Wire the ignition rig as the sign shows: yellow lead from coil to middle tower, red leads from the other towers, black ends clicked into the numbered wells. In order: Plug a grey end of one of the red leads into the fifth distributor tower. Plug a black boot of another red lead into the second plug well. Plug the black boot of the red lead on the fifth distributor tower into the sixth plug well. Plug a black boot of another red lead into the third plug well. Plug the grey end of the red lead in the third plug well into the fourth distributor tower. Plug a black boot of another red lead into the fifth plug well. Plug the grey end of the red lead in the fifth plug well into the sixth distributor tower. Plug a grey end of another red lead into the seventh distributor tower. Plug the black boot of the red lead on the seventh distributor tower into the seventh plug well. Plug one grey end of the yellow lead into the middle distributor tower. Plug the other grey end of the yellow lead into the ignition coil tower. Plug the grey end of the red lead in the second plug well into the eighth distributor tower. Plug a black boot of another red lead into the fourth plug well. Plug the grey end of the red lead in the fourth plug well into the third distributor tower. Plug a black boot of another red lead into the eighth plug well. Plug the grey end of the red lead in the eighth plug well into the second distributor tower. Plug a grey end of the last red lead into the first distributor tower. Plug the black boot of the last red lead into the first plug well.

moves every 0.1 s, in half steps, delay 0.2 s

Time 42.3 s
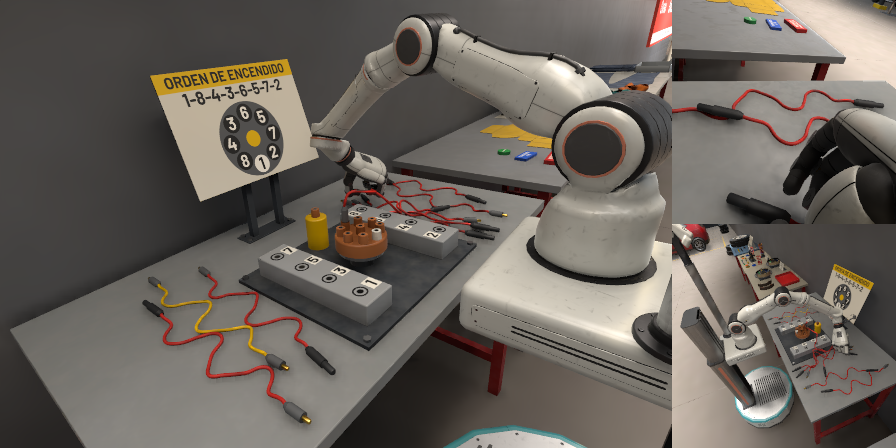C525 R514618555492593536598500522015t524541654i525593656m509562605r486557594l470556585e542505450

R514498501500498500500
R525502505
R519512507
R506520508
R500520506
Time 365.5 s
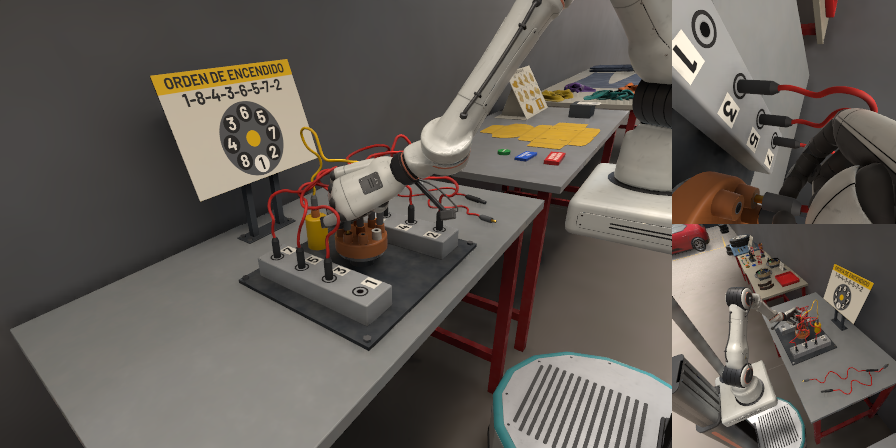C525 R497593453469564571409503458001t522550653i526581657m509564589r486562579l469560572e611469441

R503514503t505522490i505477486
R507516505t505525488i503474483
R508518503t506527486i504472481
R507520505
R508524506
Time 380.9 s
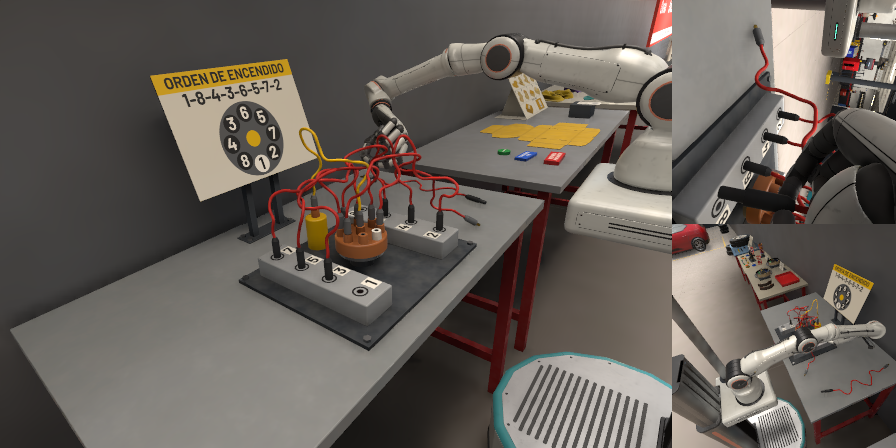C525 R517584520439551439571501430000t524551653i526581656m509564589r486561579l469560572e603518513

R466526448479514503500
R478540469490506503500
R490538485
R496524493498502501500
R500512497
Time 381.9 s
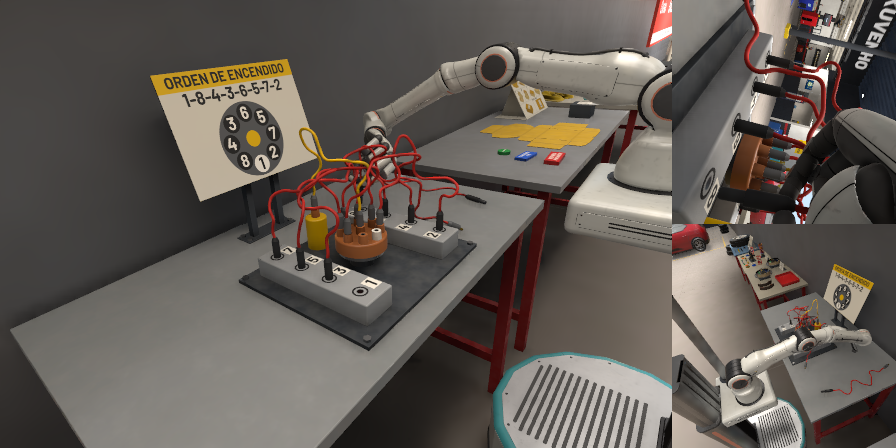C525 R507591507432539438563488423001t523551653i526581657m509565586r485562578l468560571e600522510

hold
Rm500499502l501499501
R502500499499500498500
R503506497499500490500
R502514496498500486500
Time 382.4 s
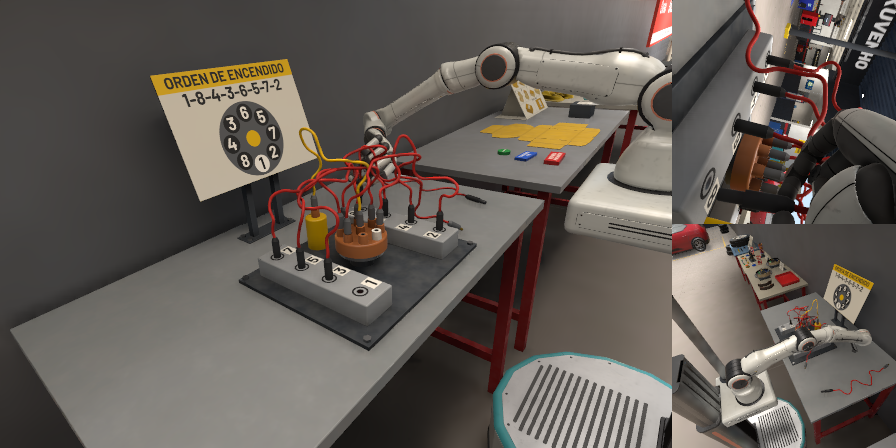C525 R507591507432540438563488423001t523550653i527581657m509564588r486562579l468560571e600523510

R503514497
R504512499
R503506500
R502508499
hold
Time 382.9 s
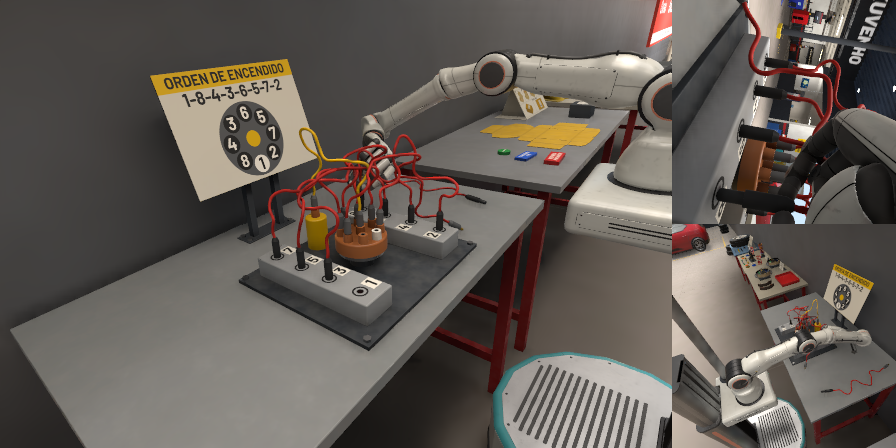C525 R507595506435543438562483423001t523550653i527581657m509564588r486562579l468560571e599527510

Rt503515494i502483491m500500501r500499500l501500501
Rt504518492i503481489
Rt504521490i504478487
Rt505524488i505475484
Rt506526486i506473482
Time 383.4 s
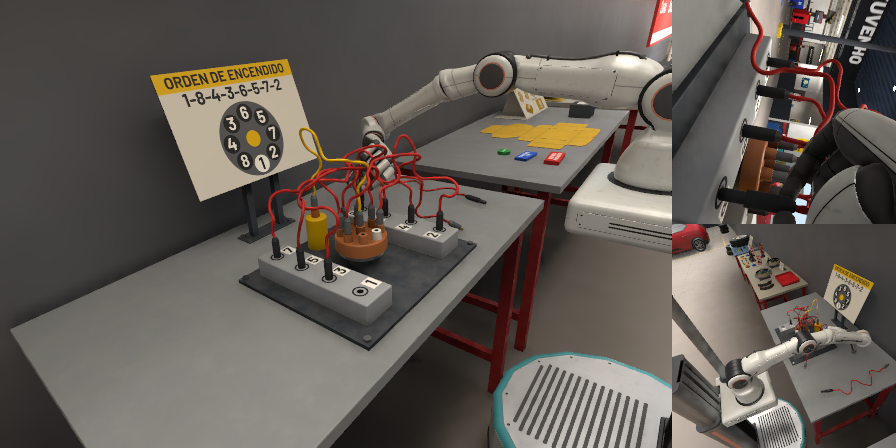C525 R507595506435543438562483423001t522551653i526581657m509564589r486561579l469560572e599527510

R503498500t506527486i506472481
R503492500
R504486499i506473482
R503484497t505522489i505476485m500500498r500501499l500500499
Rt504518492i504480488m500501497r499501497l500501498
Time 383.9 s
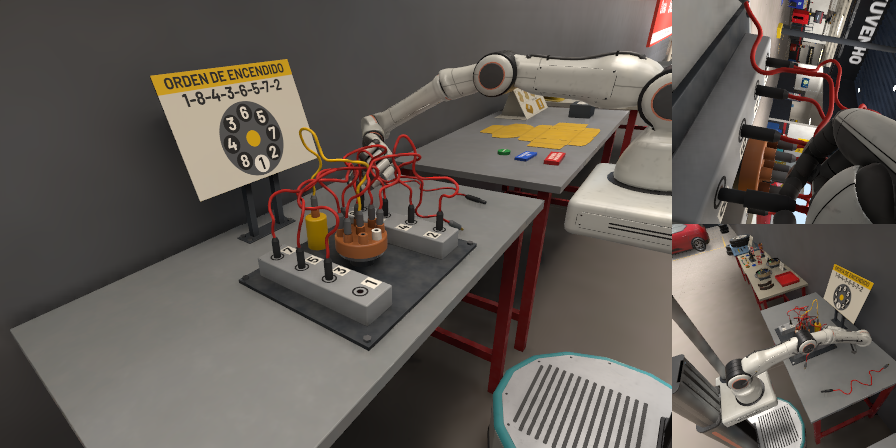C525 R507594506435543438562483423000t523551653i526581657m509564589r486561579l469560572e599526510

Rt503514494i503483491m500501497
R503498500t503512496i502486493m500500499r500501499
Rm500500501r500500501l501499501
hold
hold
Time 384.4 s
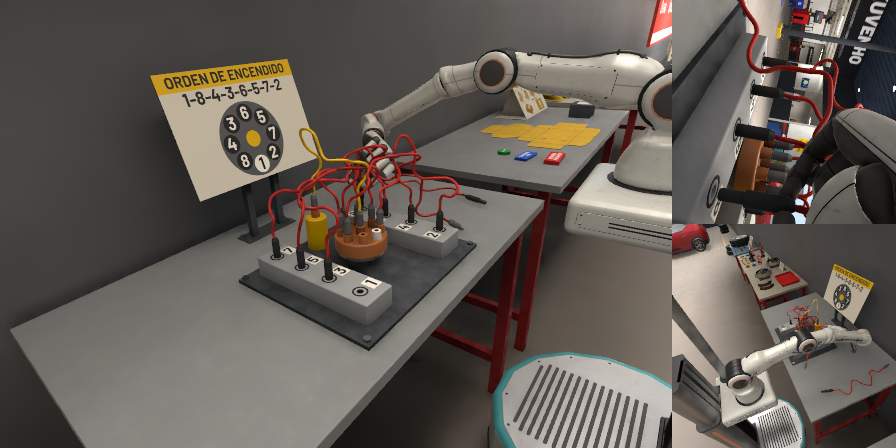C525 R507593506435543438562483423002t523550654i526581657m509565587r486562578l468560571e599525510

R502498499496500501500i503485492m500499502r500500501l501500501
R502500496492500499500
R503504497493500501500t503515494i503484491
R502506499t503513495i502485492
R502508499
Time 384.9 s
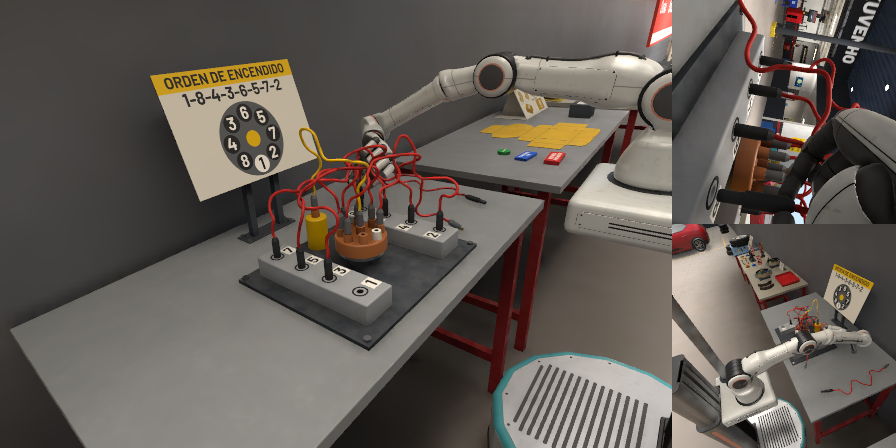C525 R507594506435540436562480424001t523550654i527581657m509564589r486562579l468560572e599528511

R503510497
hold
hold
hold
hold
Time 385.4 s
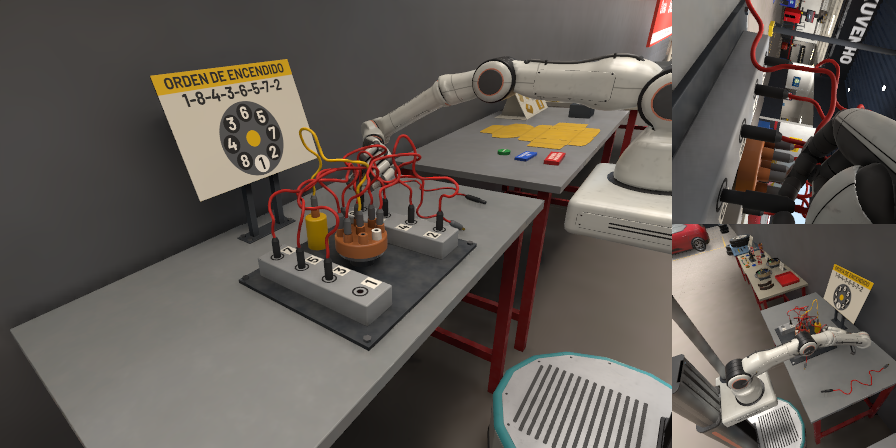C525 R507596506435540436562480424001t523550654i526581657m509564589r486562579l468560572e599530511

hold
hold
R503502500
R501506502
R502510499
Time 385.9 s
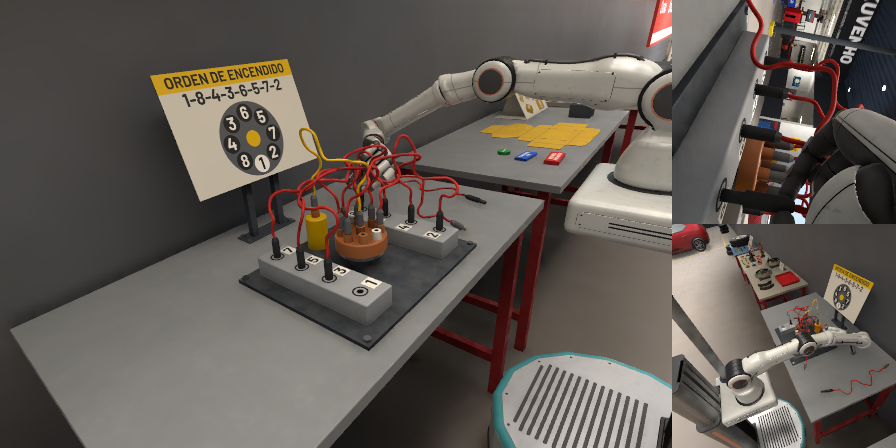C525 R507596506435540436562480424001t523550654i526581657m509564589r486562579l468560572e599530511

R502510499
R502510499
R503512500t504516493i503482490
R504512499t504519491i504480488
R503510500t504522490i504477486
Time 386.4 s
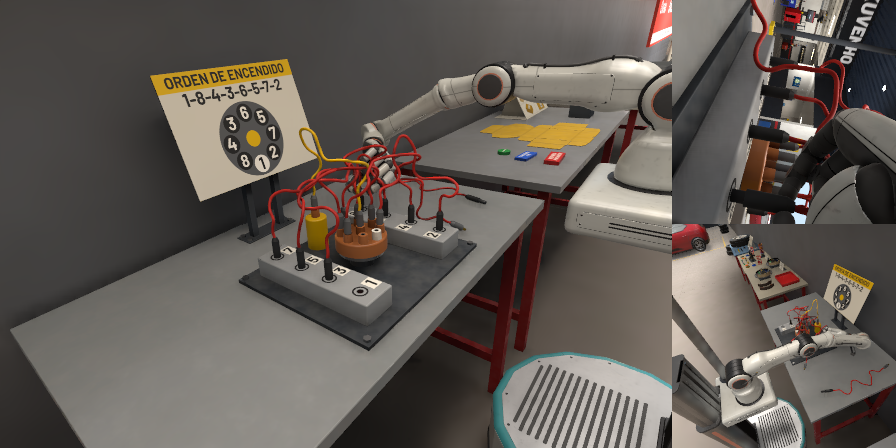C525 R507599506435540436562480424001t523550653i526581657m509564589r486562579l468560572e599534511

R502512499t505524488i505475484
R503516497t506527486i506473482
R506518498t506527486i506471481
R504520499
R504520499
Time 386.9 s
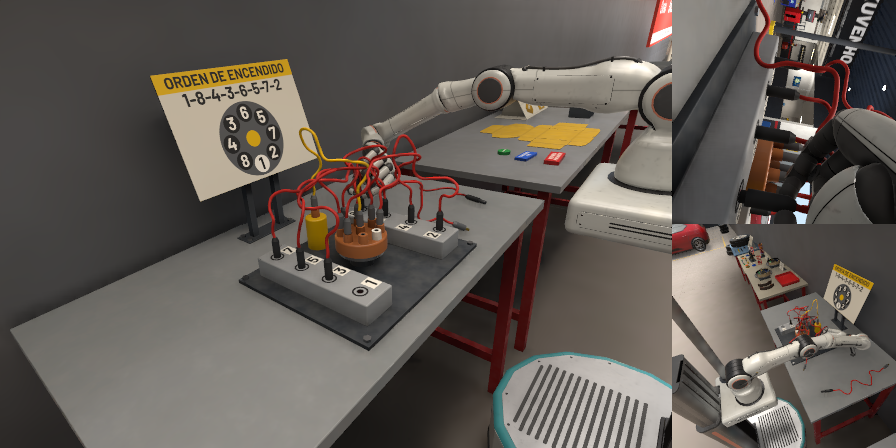C525 R507601506435540436562480424000t522552653i526581657m509564589r486562579l468560572e599535511

R505518496
R506520498
R506524498
R506528498
R506530498
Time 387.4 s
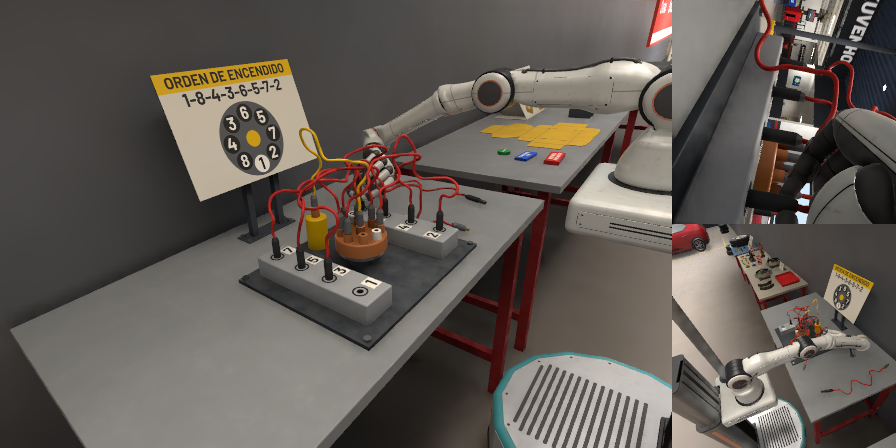C525 R507602506434540436562480424000t520552652i526581657m509564589r486562579l468560572e599537511

R507532496
R510534497
R510534497
hold
R500498500500500500500
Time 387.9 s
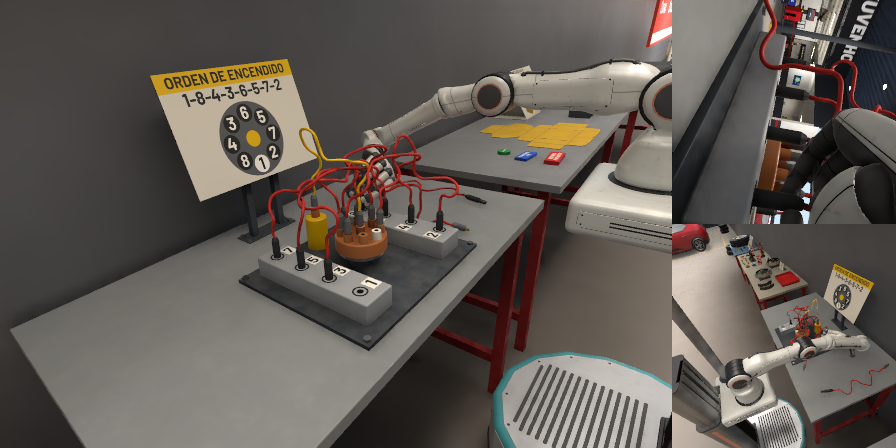C525 R506604506434540436561480424000t517555649i526581657m509564589r486562579l468560572e599539511

hold
hold
hold
hold
hold
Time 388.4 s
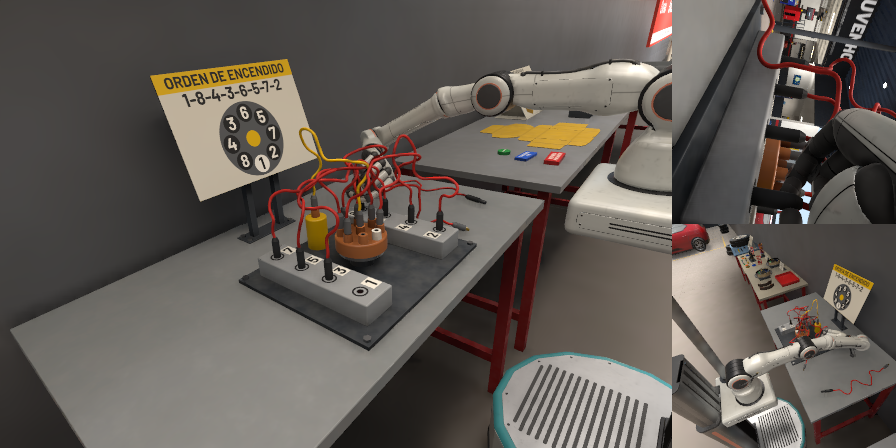C525 R506603506434541436561479424000t519555649i526581658m509564589r486562579l468560572e599538511

R504500499t509520492i506474482m500500501r500499501l501499501
Rt507507499i503488491m500498507r500497504l501500504
R504500499t505492504i500505498m500501510r500498508l501498506
Rt504487505i498511499m500499513r500498508l501497507
Rt504486505i497512500m500499510r500499507l501498505
Rt502491502i498510500r500499505l500499503
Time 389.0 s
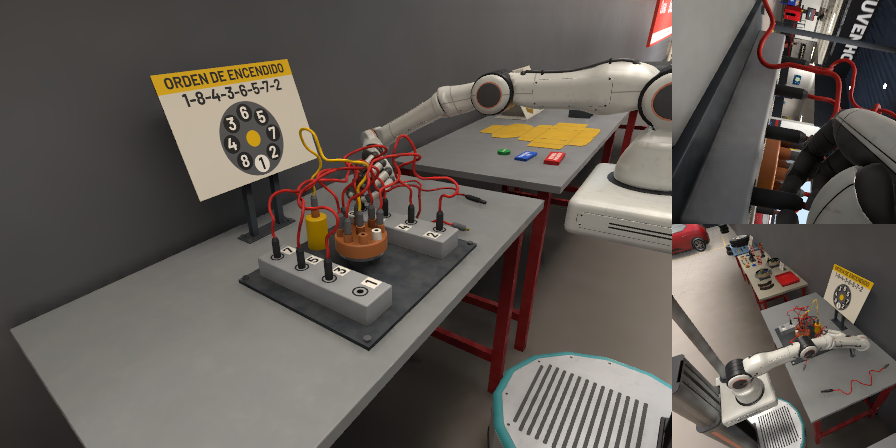C525 R506604506434541436561480424009t523545654i525589656m509563601r486558587l469557579e599538511

R506496500t501497500i500502500m500500503r500500504l500500502
R508496503t500501499m500500503r500500503l500500502
R513492510i500498500r500500503l501500502
R520490514m500500501r500499502l501500502
R525488520m500501499
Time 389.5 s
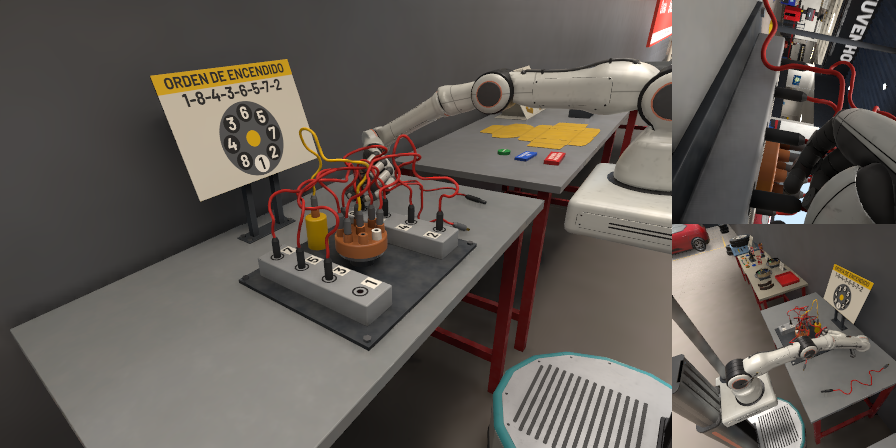C525 R508603507434540436561480424016t525541655i524593656m509561607r486558593l469556583e599537511

R526488525l500499502
R519492516
hold
hold
hold
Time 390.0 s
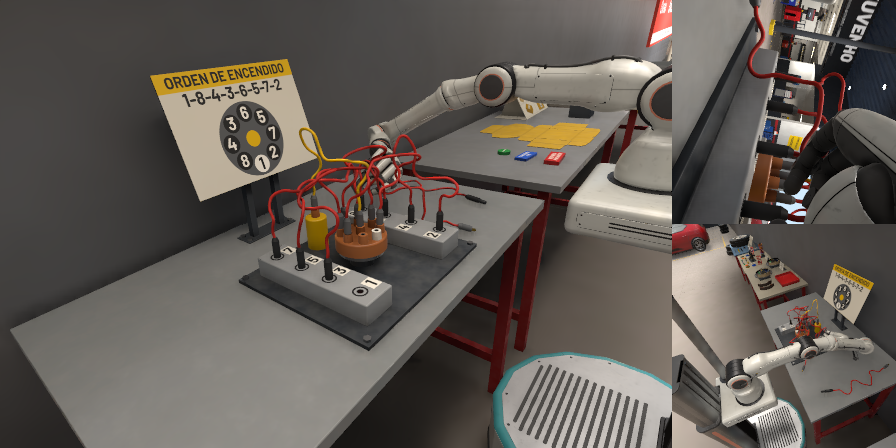C525 R512601511434540436561480424016t525541654i524593656m509562605r486557594l469555585e601534514

hold
hold
R524484519
R545470540501500504500
R555468555506500519500
R557480557510498533500
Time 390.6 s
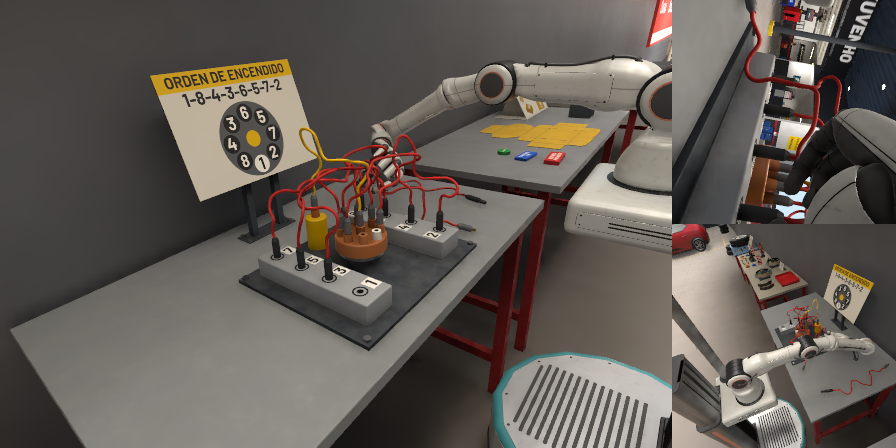C525 R518597517433539437562482423016t525541654i524593656m509562605r486557594l469555585e604530516

R551492554516494544500
R543500550522490547500
R539504546523488546500
R536506543523486546500
R538506538525482545500
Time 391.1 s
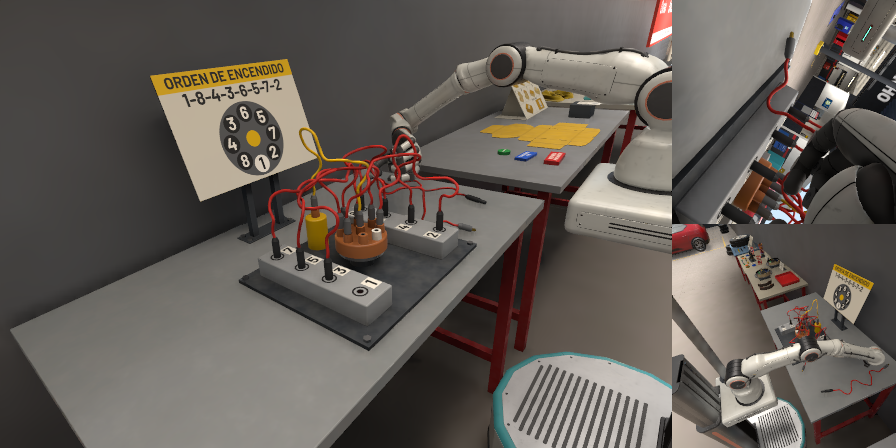C525 R530595532425519436566523429016t525541654i524593656m509562605r486557594l469555585e612523522

R538504536524480543500
R539498530524480543500
R541498523522478541500
R540494516522474541500
R540492510519472541500
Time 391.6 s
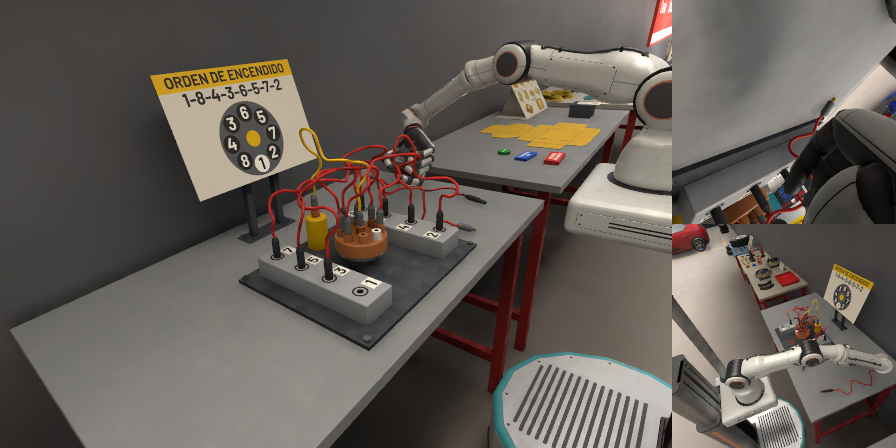C525 R540595539433504426561560448016t525541654i524593656m509562605r486557594l469555585e617522525

R538488502518470540500
R536488496518468540500
R533486493517468538500
R531486490514466538500
R528484487514464538500
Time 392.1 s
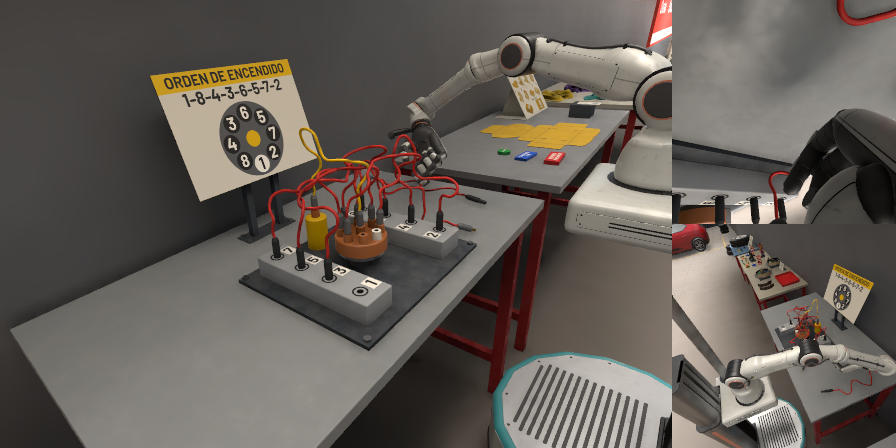C525 R551592539457496410542587476016t525541654i524593656m509562605r486557594l469555585e620517526

R525482484513464536500
R524482482513464536500
R523484480511464538500
R521484479510462536500
R521484479509462535500
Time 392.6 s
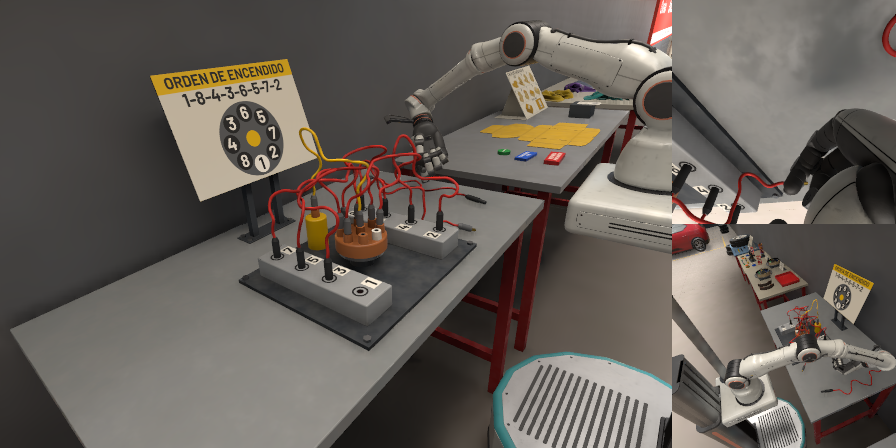C525 R560588535492498400512599497016t525541654i524593656m509562605r486557594l469555585e619510523

R520482477507462536500
R520484475507460536500
R519482473507460536500
R519484476505464533500
R511490485503478521500
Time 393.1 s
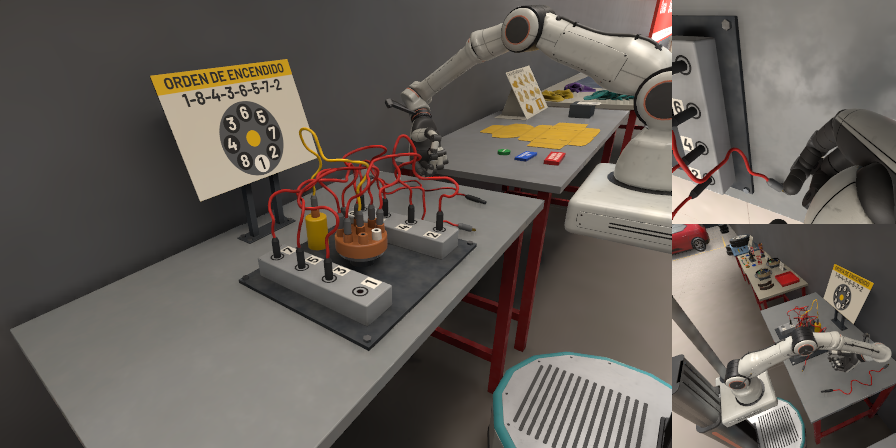C525 R567585529529508405477597501016t525541654i524593656m509562605r486557594l469555585e618501518

R505496496
hold
hold
hold
hold
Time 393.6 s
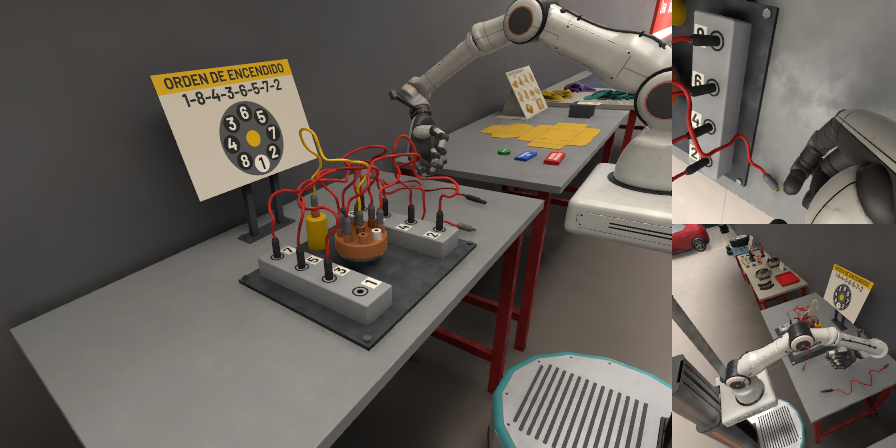C525 R569584528537512408468595500016t525541654i524593656m509562605r486557594l469555585e618498516

R500498497
hold
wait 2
R510492487502484514500
R518486474503466531500
R520482467504460536500
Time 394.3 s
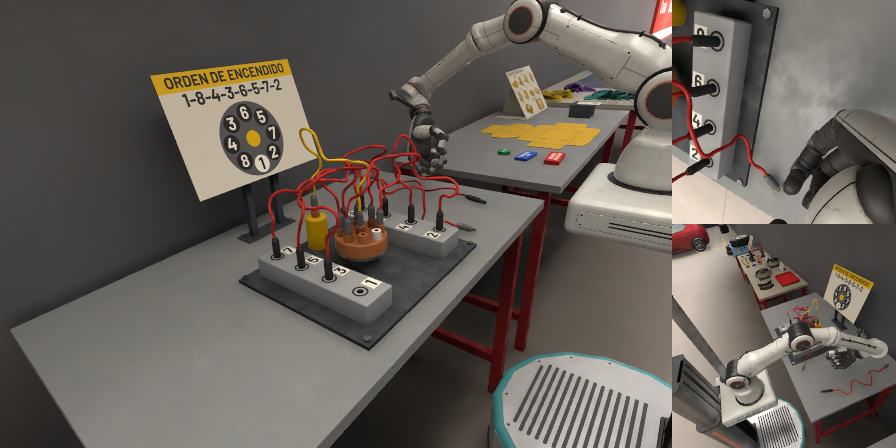C525 R570583527541514410464593498016t525541654i524593656m509562605r486557594l469555585e618497515

R521482469504460536500
R521482469503460537500
R522484468501462536500
R521484466501462536500
R523486465503460537500
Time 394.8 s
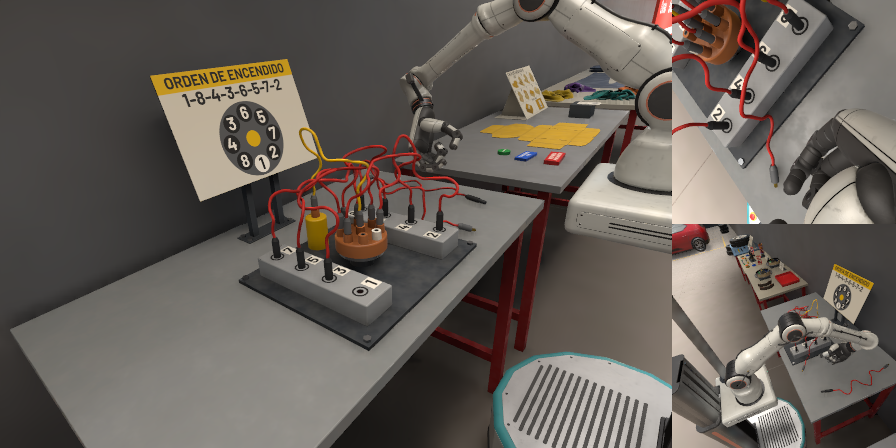C525 R576580519563535431437576481016t525541654i524593656m509562605r486557594l469555585e620484506

R524486464503462537500
R524486464503462537500
R523490462504462536500
R522494458504462536500
R519498457503462534500
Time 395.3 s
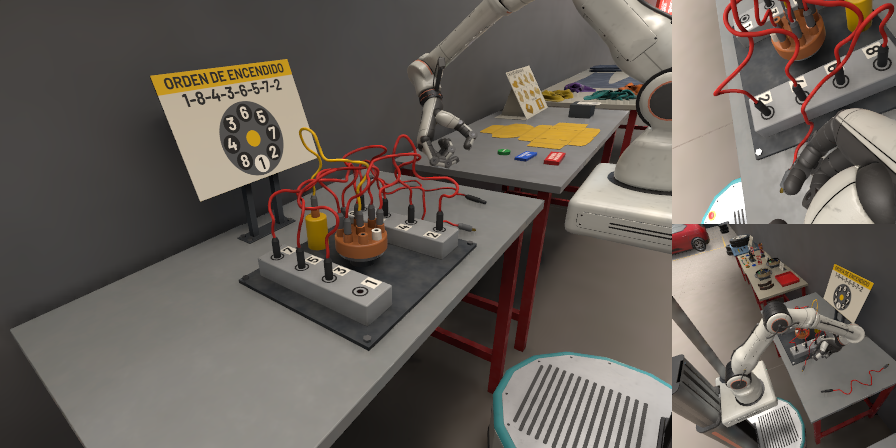C525 R583579511568561458426552456016t525541654i524593656m509562605r486557594l469555585e626470494

R517504459503462534500
R512514458503460534500
R506520461503460534500
R501526465503460531500
R498530470505458533500
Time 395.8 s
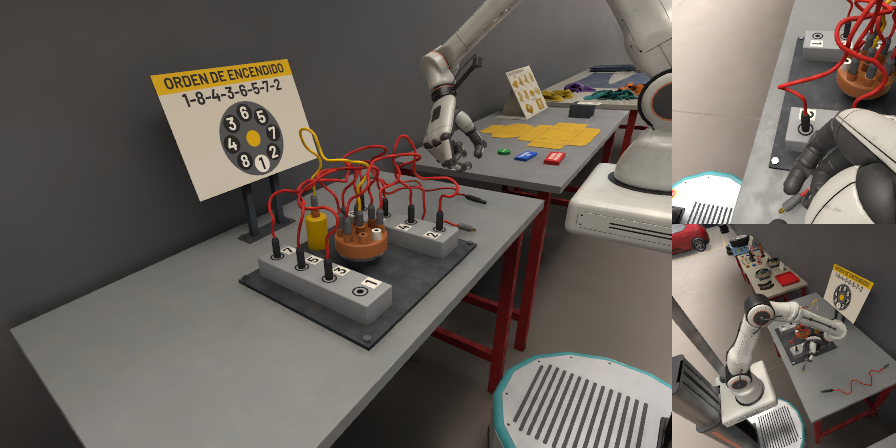C525 R585583501555582485435530430016t525541654i524593656m509562605r486557594l469555585e632461483

R494534474505458533500
R490536477503458531500
R490542479503458529500
R489544484505456527500
R488548486505454527500
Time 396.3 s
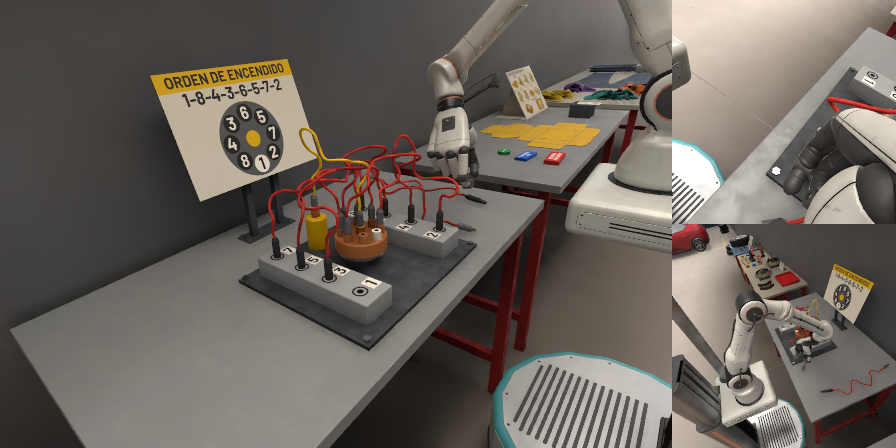C525 R581595495527596508466517407016t525541654i524593656m509562605r486557594l469555585e633459478

R489552491504456523500
R493562495502468514500
R497564500499482508500
R501554502498492504500
R503538503
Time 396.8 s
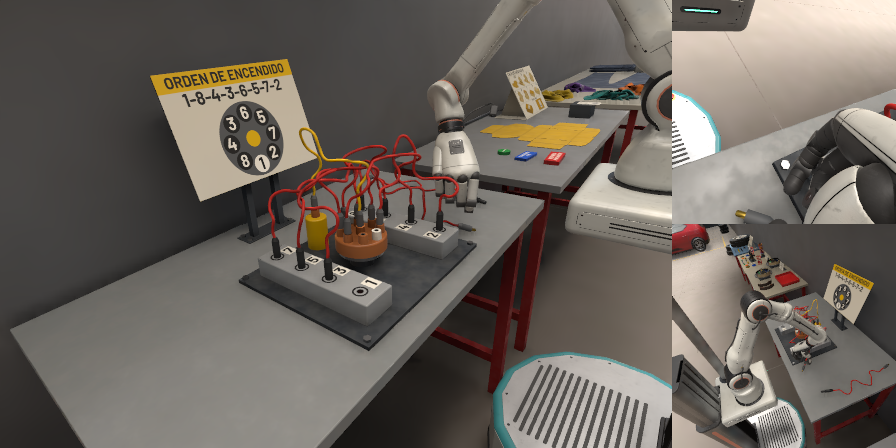C525 R577610493510598516493516402016t525541654i524593656m509562605r486557594l469555585e625463480

R504518502501500502500
hold
hold
hold
R499514496500498503500
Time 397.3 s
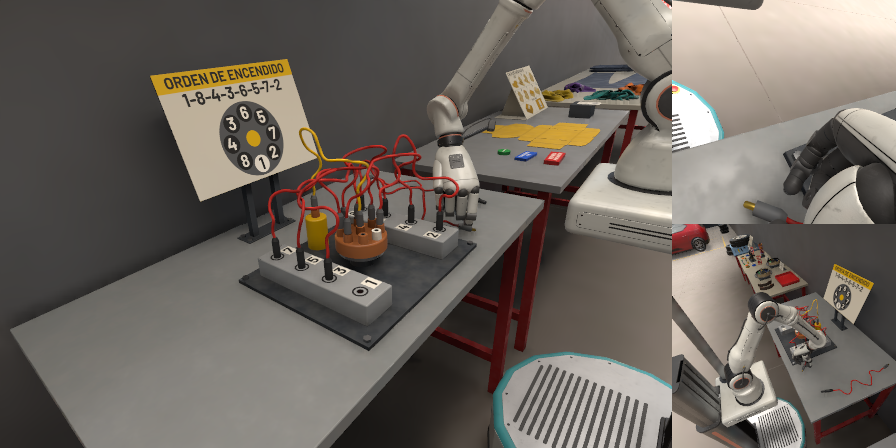C525 R578616494509598516494516402016t525541654i524593656m509562605r486557594l469555585e623466482

R496528493
R499534496
R501528502
R504520505
R504512502
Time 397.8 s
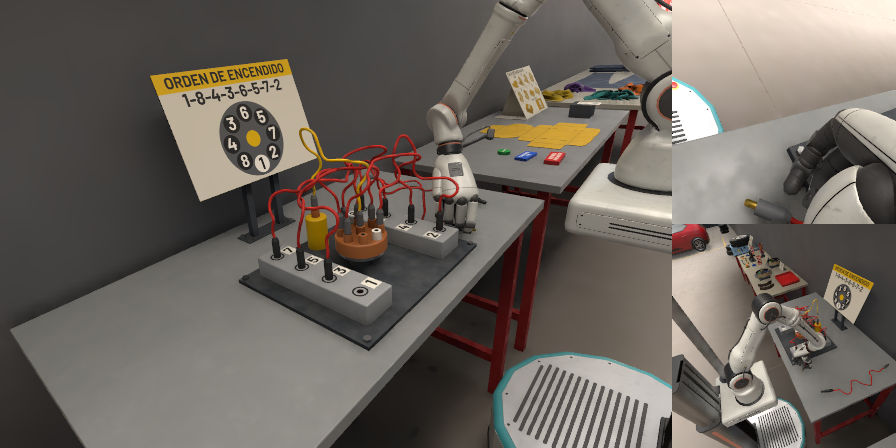C525 R577623493508598516494516401016t525541654i524593656m509562605r486557594l469555585e619469484

R503504500
hold
hold
Rt500504500i501495500
hold
Ri501495500
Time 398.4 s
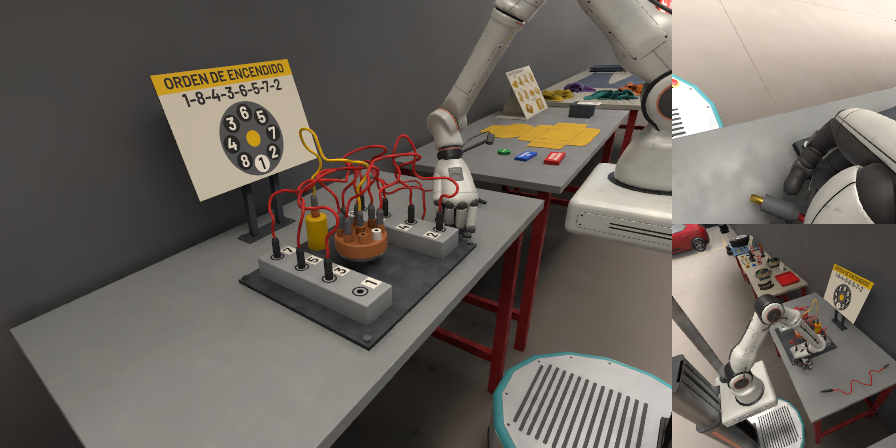C525 R577624493507598516494516401015t525542655i524592656m509562605r486557594l469555585e618470485

Rt499502500i500495500
Ri500495500
Rt500502500i500495500
Rt500503500i500495500
Rt500504500i500495500
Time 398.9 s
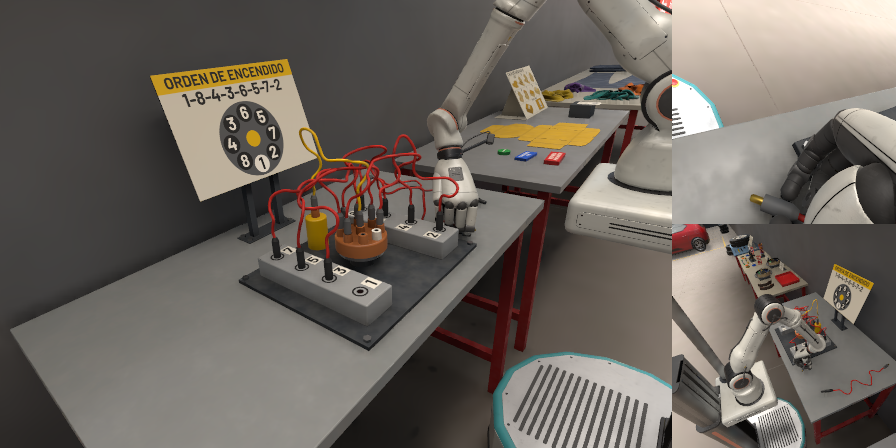C525 R577624493507598516494516401006t524546655i525584657m509562605r486557594l469555585e618470485

Rt500504500i501495500
Rt501504498i501495497m500500499r500500499l501500499
Rt502515492i503485490m500500496r500500496l501501497
Rt504525486i505476484m500499495l501501496
Rt504527485i506475483m500500495r500500496l501501496
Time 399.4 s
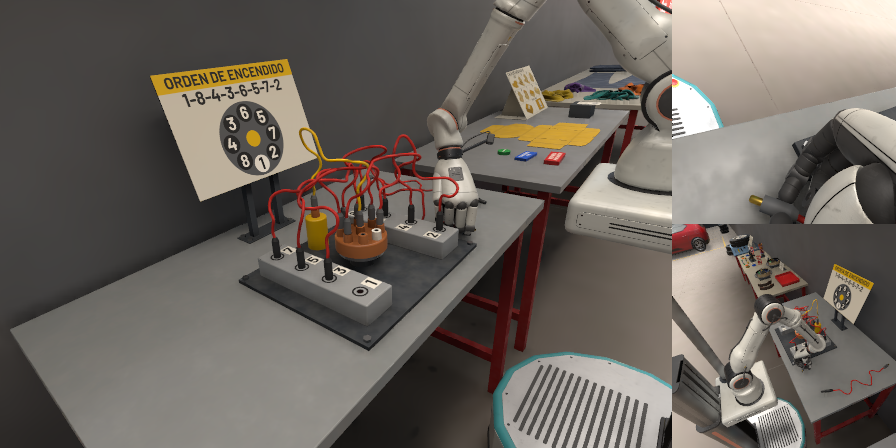C525 R577624493507598516494516401001t524549654i526580656m509562604r486557593l470556584e618470485

Rt504528485i506474483m500500495r500500496l501501496
Rm500500496r500500496
Rm500500496r500501496l500501497
Ri506473483m500500496r500501496l500501497
Rt502514493i503485492m500500499r500500499l500500499
